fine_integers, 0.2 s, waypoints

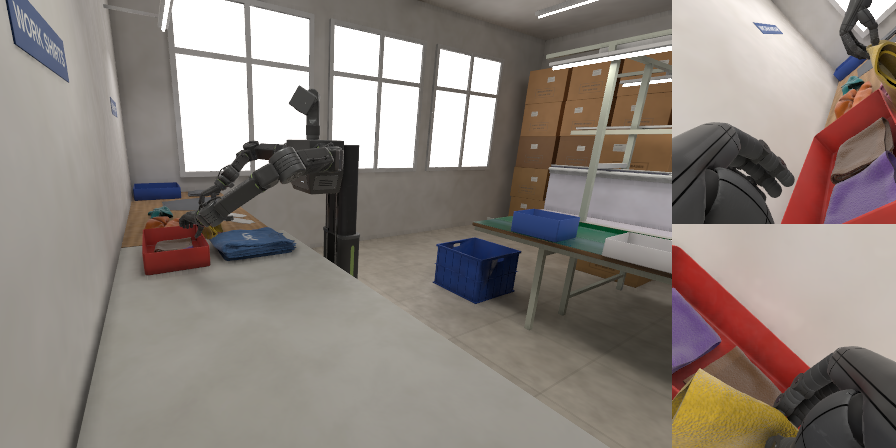R 483 -276 191, 14 0 -99, 99 0 14, 5, tips 9 32 103, 18 49 105, 3 51 105, -11 47 104, -23 45 92. L 591 92 183, 18 -51 -84, -29 79 -54, 39, tips 12 -13 104, 18 -65 105, 3 -65 105, -11 -66 102, -23 -67 92. Base. Camera 722 1375 514, -49 -84 -24, -87 50 3
48333,-27601,19064,21524,21517,1496,537,948,3218,10341,1803,4931,10536,349,5100,10541,-1077,4688,10372,-2296,4540,9190,59125,9219,18282,-5091,28799,-8485,3895,1247,-1345,10423,1756,-6483,10538,341,-6518,10541,-1064,-6605,10199,-2332,-6744,9192,0,0,0

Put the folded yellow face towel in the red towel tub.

49977,-27622,17080,21620,21505,1394,0,1447,4995,9624,1730,3821,10088,344,4472,10269,-1057,4407,10208,-2298,4620,9190,59143,9231,18269,-5090,28800,-8491,3921,1263,-1394,10424,1759,-6466,10537,344,-6482,10537,-1060,-6584,10203,-2328,-6761,9190,3,-9,-1
